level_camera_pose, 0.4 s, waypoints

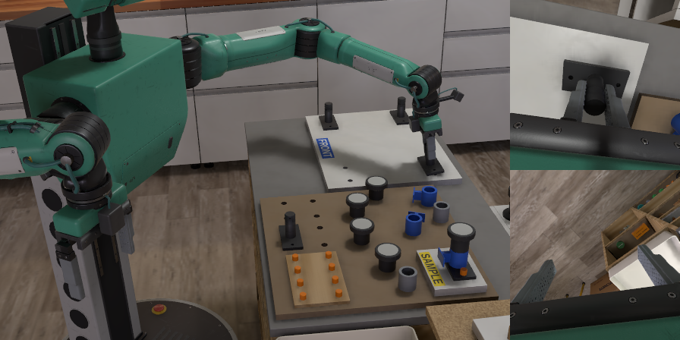R -261 611 830, 0 100 0, 46 0 89, 110. L 430 875 1647, 15 99 1, 6 0 -100, 24. Base. Camera 942, -3 48 88, 100 5 0
R435653457500600500546500589110 L607719662515599501506500400024 B500500500

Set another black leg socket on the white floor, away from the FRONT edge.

L607719662515599501506500400014
